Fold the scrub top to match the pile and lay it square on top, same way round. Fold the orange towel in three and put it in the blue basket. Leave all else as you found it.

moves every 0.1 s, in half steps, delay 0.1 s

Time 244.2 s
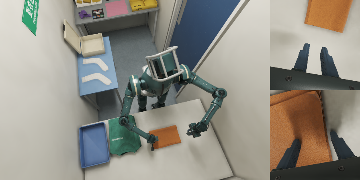C567 R536878265517598504404517479063e466800301 L611822275489599489479509597023e659758342

hold
R500506500501500502500
R500506500500500504495
R501506502501500502500
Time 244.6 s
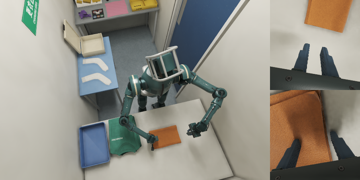C567 R536879265516599504404517479063e467800301 L611822275489599489479509597023e659758342

R505504502501500497492
R505504502
R507504501500500496492
R508504503502500495500
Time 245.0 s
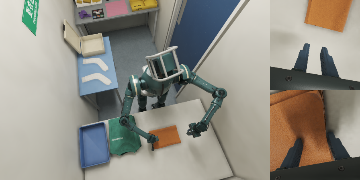C567 R536879265516599503404516479053e467800301 L611822275489599489479509597023e659758342

R505504502502500495495
R507504501502500495500
R507504501502500495495
R508504503501498493500
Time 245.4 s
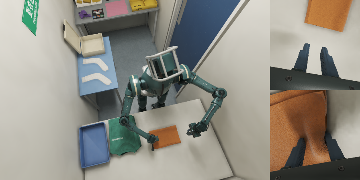C567 R537879265519598504404520479041e467801302 L611822275489599489479509597023e659758342

R505504502501498493500
hold
R505504502501500497500
hold
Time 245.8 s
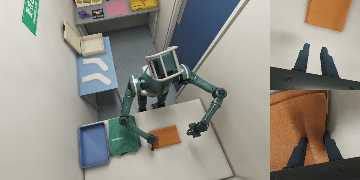C567 R538879265523597505405523479037e466801302 L611822275489599489479509597023e659758342

hold
R508504503502500495494
R510504502502500490490
R510504502502500490500
R507504501502500490493
